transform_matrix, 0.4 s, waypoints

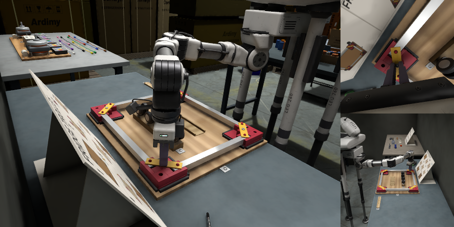R 745 331 47, 0 0 -100, -39 -92 0, 10. Base. Camera 917 778 420, -34 -83 -45, -93 36 5
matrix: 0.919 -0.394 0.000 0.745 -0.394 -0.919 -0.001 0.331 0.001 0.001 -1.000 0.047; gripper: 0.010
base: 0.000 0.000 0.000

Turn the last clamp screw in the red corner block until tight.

matrix: 0.249 -0.969 -0.001 0.745 -0.969 -0.249 -0.001 0.332 0.001 0.001 -1.000 0.047; gripper: 0.001
